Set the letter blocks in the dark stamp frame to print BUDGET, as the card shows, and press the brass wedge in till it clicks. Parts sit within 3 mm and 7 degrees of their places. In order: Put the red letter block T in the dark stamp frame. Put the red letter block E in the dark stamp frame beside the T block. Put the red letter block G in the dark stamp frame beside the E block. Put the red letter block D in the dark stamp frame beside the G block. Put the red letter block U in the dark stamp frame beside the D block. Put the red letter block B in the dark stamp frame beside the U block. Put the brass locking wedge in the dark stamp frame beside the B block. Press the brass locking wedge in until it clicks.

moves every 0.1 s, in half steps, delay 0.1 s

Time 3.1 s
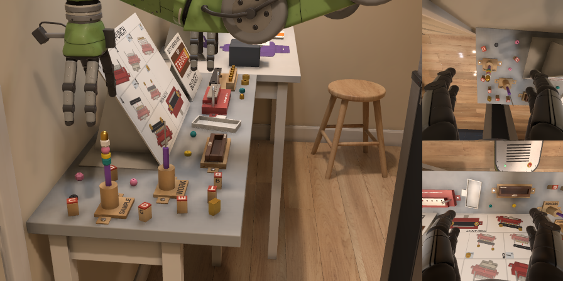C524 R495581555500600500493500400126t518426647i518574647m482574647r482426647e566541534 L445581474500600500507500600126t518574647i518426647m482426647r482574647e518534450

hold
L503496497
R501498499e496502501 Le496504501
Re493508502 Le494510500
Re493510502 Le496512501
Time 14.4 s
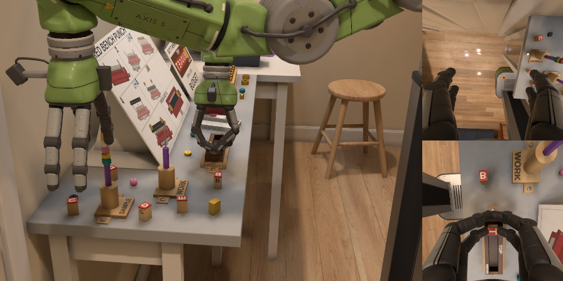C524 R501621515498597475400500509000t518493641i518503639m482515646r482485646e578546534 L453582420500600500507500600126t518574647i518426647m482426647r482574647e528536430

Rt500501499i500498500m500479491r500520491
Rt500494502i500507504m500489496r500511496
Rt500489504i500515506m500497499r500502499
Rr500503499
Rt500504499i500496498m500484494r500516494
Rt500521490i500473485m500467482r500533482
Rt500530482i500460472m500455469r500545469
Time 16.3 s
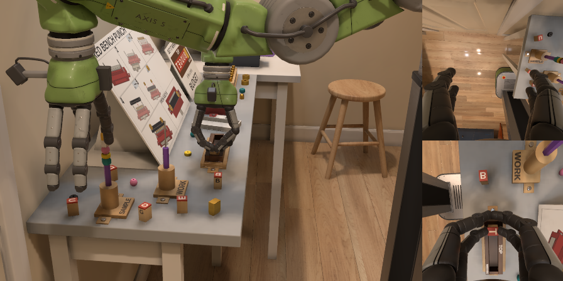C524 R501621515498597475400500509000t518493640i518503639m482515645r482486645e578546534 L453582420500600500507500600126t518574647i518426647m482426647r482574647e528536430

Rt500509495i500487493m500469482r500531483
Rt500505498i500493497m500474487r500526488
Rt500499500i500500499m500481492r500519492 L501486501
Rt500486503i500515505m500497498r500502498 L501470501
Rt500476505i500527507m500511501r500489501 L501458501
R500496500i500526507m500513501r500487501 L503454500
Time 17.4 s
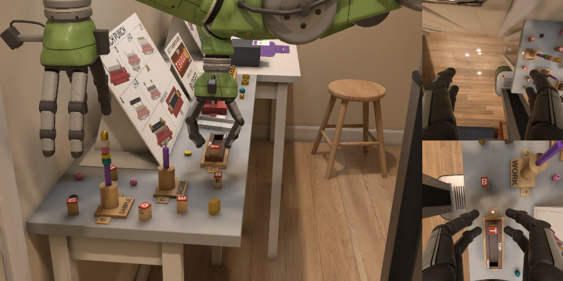C524 R501616511498597475400500509045t518470646i518531647m482529647r482471647e578545535 L453569420500600500507500600126t518574647i518426647m482426647r482574647e527529430

R508496428496494501500t500501501
R505500414494492500500i500499500
R501502401494492500500i500499500
R485502397493492499500t500501500e450514488
R468502400492490500500t500501500i500498500
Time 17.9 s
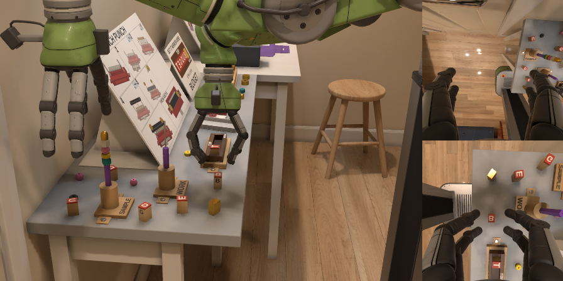C524 R501616487500596471400500501042t518471647i518529647m482528647r482472647e571546535 L453570420500600500507500600126t518574647i518426647m482426647r482574647e526529430

R452502409492490500500i500499500
R445502419494492500500
R451502436494494500500
R459504450494494500500 L503498500
R472508468496496501500
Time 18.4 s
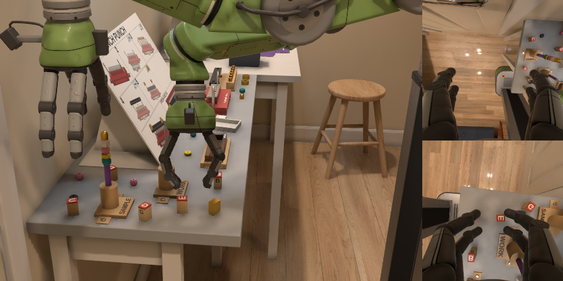C524 R488618467503594467400501494041t518472647i518528647m482528647r482472647e553547525 L453570420500600500507500600126t518574647i518426647m482426647r482574647e527529430

R484510482
R494508494
hold
hold
R501506501t500503500i500497500m500497500r500502500
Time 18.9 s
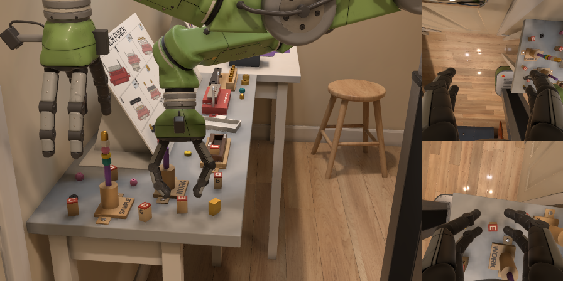C524 R486619464502594466400500493041t518472647i518528647m482528647r482472647e550547523 L453570420500600500507500600126t518574647i518426647m482426647r482574647e527529430

R501516501t500504499i500495499m500495499r500505499
R501518501t500514496i500481494m500481494r500519494
R501516501t500501500i500498500m500498500r500501500
R503514503t500509498i500487497m500488497r500512497
R501508501t500495502i500507503m500507503r500493503
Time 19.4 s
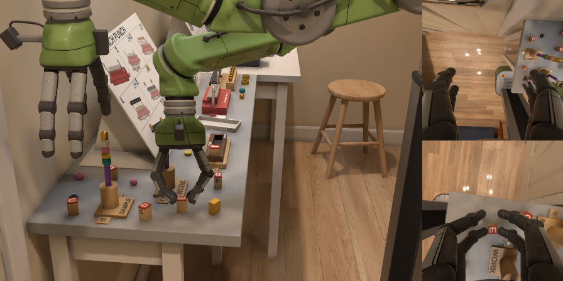C524 R486624464503594466400500493022t518480645i518518645m482518645r482481645e550548523 L453570420500600500507500600126t518574647i518426647m482426647r482574647e527529430

Rm500506502
Rm500508502r500492502
Rr500496501
Rm500501500r500499500
Rt500503500i500497500m500497500r500503500
Rt500505500i500494500m500495500r500509500
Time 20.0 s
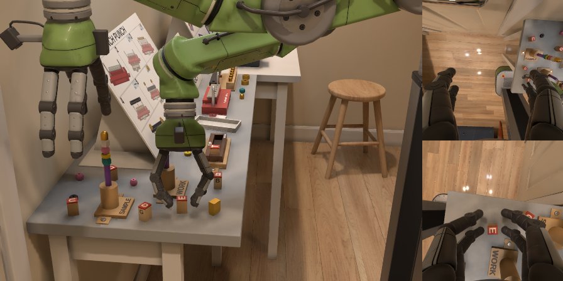C524 R485624464502594466400500493031t518476647i518523647m482524647r482476647e550548523 L453570420500600500507500600126t518574647i518426647m482426647r482574647e527529430

Rt500505500m500495500r500505500
Rt500505500i500494500m500495500r500505500
Rt500505500i500495500m500495500r500505500
Rt500502500i500499500m500498500r500502500
Rt500506497i500489496m500490496r500511496
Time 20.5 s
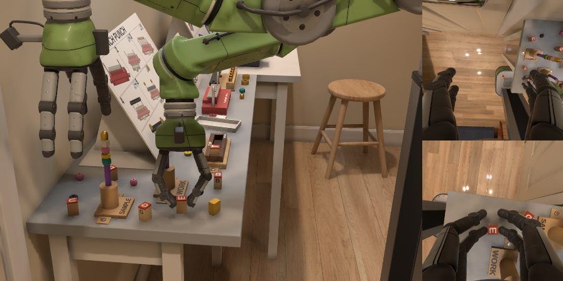C524 R485624464502594466400500493015t518484647i518515647m482517647r482483647e550548523 L453570420500600500507500600126t518574647i518426647m482426647r482574647e527529430

Rt500513494i500480491m500479491r500520491
R503496500t500515493i500476488m500475488r500525488
R503480503499498501500i500485492r500523489
R503462503499496501500t500502499i500497498m500486494r500515494
R506454511500486500500t500494502i500507503m500496499r500504499
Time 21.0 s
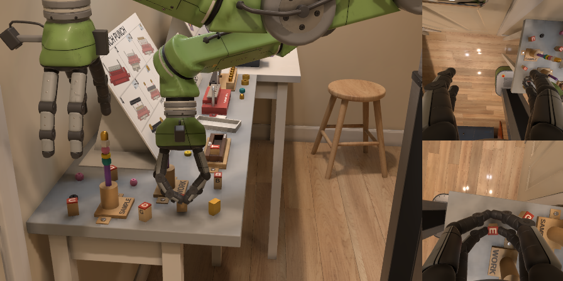C524 R486621464502594465400499492000t518492643i518503642m482515646r482485646e551547524 L453570420500600500507500600126t518574647i518426647m482426647r482574647e527529430

R509454520500474500500t500493502i500508503m500497499r500503499
R513462532500458503500t500495502
R516468541500444503500t500503499i500497498m500489496r500511496
R521472548499436501500t500511496i500485493m500479491r500521491
R521474553499430501500t500518492i500476487m500470485r500530484
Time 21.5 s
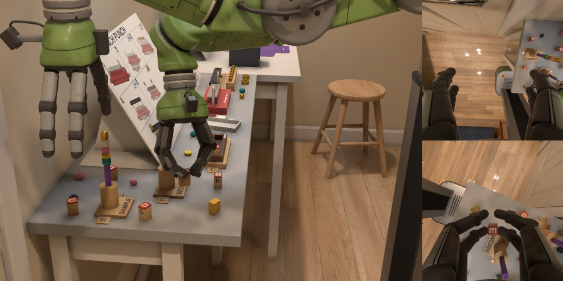C524 R489611472512594468409497458004t518488644i518508644m482516646r482484646e551545526 L453570420500600500507500600126t518574647i518426647m482426647r482574647e527529430

R521478556499426501500t500513494i500482490m500472486r500528485
R520478558499426501500t500505497i500493496m500481491r500520491
R520480558499426501500t500497501i500503502m500491497r500510497
R520484558499426501500t500493502i500509504m500497499r500503499
R518490559497424500500
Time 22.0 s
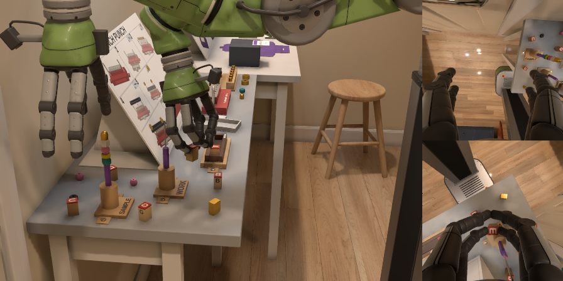C524 R494605487528594479456493410000t518490644i518504642m482516646r482485646e549542527 L453570420500600500507500600126t518574647i518426647m482426647r482574647e527529430

R517492560497424500500t500498501i500503501m500493498r500507498
R515496559497426500500t500506497i500492496m500485494r500515494
R512502559499426499500t500514494i500481490m500475489r500525488
R512506559497424497500t500515493i500480489m500472486r500528486
R512510556497424497500t500508497i500489494m500477489r500524489
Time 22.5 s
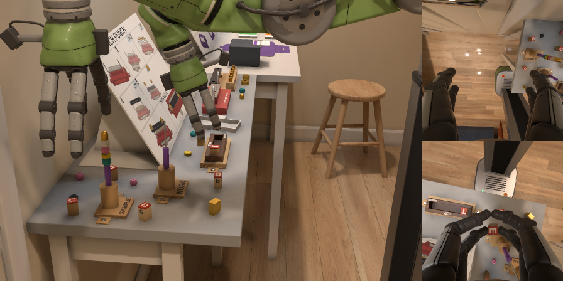C524 R498604504535594499524490404000t518492643i518503641m482515646r482485646e550543528 L453570420500600500507500600126t518574647i518426647m482426647r482574647e527529430

R512514556499426499500t500501500i500499500m500486495r500514495
R510516556499428499500t500493503i500509504m500497499r500504499
R508518555499428496500t500493502r500503499
R508520552499428496500
R508520549500432497500t500503499i500496498m500489496r500511496
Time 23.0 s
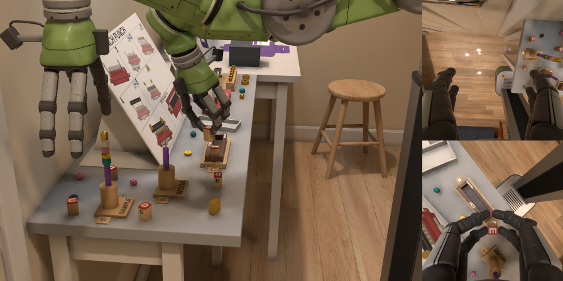C524 R500608519531593520580485442008t518486645i518510645m482517646r482484647e555550530 L453570420500600500507500600126t518574647i518426647m482426647r482574647e527529430

R508518544500438497500t500511496i500486493m500480492r500520491
R506516534500448497500t500518491i500476486m500470485r500530484
R505516524500460500500t500514493i500481489m500471485
R503520511500476500500t500505497i500492496m500480490r500521490
R503522503500486500500t500498501i500502502m500489496r500511496
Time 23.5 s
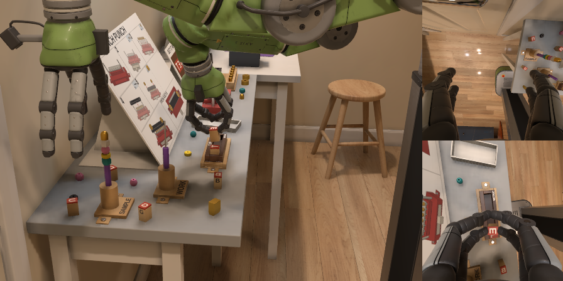C524 R501613529520593532598483486000t518492643i518503641m482515646r482485646e562557532 L453570420500600500507500600126t518574647i518426647m482426647r482574647e527529430

R501512499t500492502i500510504m500497499r500503499
R501504499t500493502
Rt500498500i500504501m500493497r500508497
Rt500509497i500489495m500482493r500518493
Rt500519491i500475486m500470484r500531484
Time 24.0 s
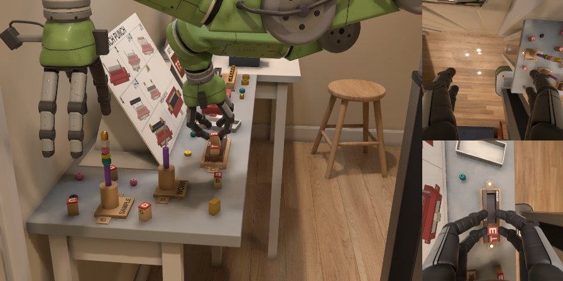C524 R500616529519593533598483490008t518486644i518510644m482516646r482484646e562558532 L453570420500600500507500600126t518574647i518426647m482426647r482574647e527529430

Rt500523488i500469480m500462477r500539476
Rt500515492i500479487m500466481r500534480
R503500500t500508496i500489494m500474488r500526487
Rt500501499i500498499m500484493r500516493
R503498500t500494502i500507503m500493498r500507498
Rt500491502i500511504m500497499r500503499
Rt500493502i500509504
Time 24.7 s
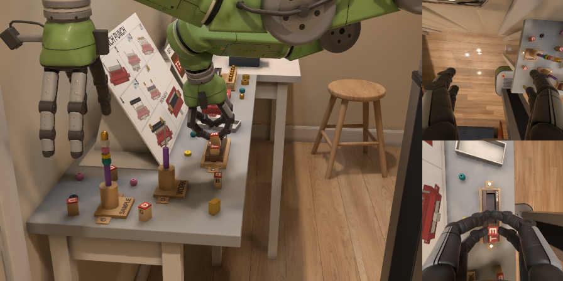C524 R501616529519593533598483490001t518489644i518506642m482516646r482485646e562558532 L453570420500600500507500600126t518574647i518426647m482426647r482574647e527529430

R503500500t500504498i500494497m500485494r500515494
R501504499501500501500t500517492i500477487m500471485r500529485
R501506496501500504500t500527485i500464475m500459473r500541473
R501506496t500521488i500473481r500541473
R501506499t500514493i500482489m500466481r500534480
